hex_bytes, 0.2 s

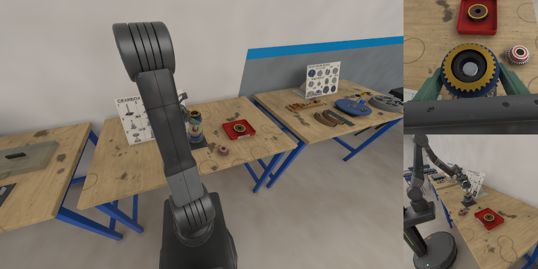R -41 487 629, 67 67 32, 43 0 -90, 82. Camera 688, 0 70 71, 100 0 0

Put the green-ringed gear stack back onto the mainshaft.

71F7FB8CC800800800587
